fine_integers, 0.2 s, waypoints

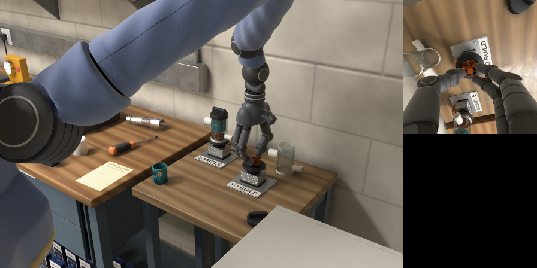R 622 -592 97, 0 0 -100, -67 74 0, 17, tips 0 -21 177, 15 21 178, -15 16 178. Camera -562 -653 726, 89 16 -43, 17 -98 -2
62179,-59243,9734,-11302,29259,-11,1719,0,-2131,17657,1517,2124,17828,-1517,1552,17782

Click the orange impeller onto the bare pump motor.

62035,-59149,10788,-11299,29255,-27,2298,0,-2482,17653,1517,2476,17826,-1517,1849,17780
